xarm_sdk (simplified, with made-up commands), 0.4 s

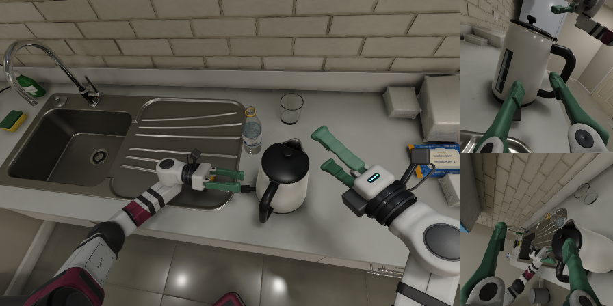R 575 196 336, 11 97 -23, 21 -25 -95, 100. L 449 342 118, 68 -74 -1, -60 -56 57, 47. Camera 332 88 741, 21 47 -86, 81 -58 -12
right.set_servo_cartesian([575.0, 195.5, 336.1, -103.5, -13.5, -3.0])
right.set_gripper_position(848)
left.set_servo_cartesian([448.6, 341.9, 118.5, 90.7, -55.3, 42.1])
left.set_gripper_position(402)

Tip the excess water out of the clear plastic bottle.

right.set_servo_cartesian([575.2, 195.6, 336.0, -103.5, -13.5, -3.0])
right.set_gripper_position(850)
left.set_servo_cartesian([472.9, 376.3, 120.6, 93.0, -31.2, 50.5])
left.set_gripper_position(628)
